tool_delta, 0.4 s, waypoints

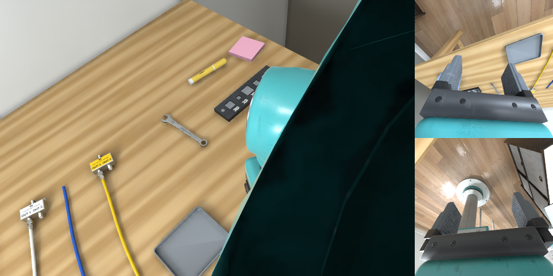R 427 368 331, 0 100 0, 95 0 32, 94. L 48 413 164, 1 100 -2, -98 0 -20, 73. Camera 596, -12 82 56, 99 15 0

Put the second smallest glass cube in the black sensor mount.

R500500500 L422445502495513568453
